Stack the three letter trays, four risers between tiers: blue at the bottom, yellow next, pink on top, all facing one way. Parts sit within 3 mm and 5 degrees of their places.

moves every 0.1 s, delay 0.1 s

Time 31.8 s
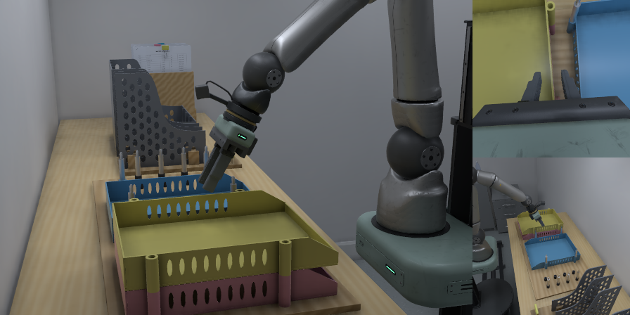C515 R484586521453588488474500597034e581486558

R486525497
R487524497
R490520497
R493514498
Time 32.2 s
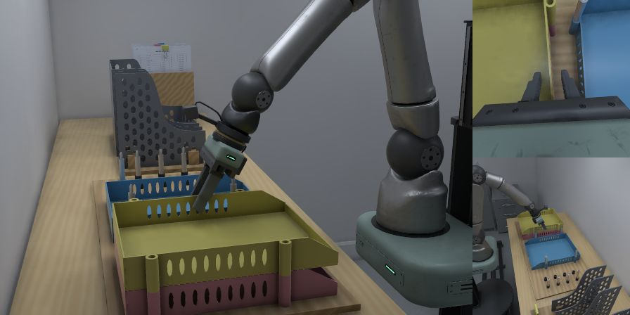C515 R478596520454588488474500597034e571488554

hold
hold
hold
hold
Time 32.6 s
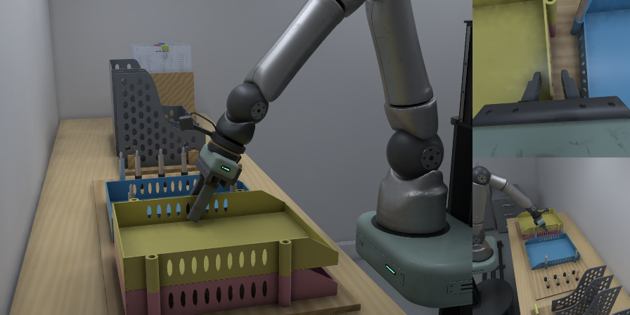C515 R477599519453588488474500597034e567489553

R500500500500500500466
hold
hold
hold
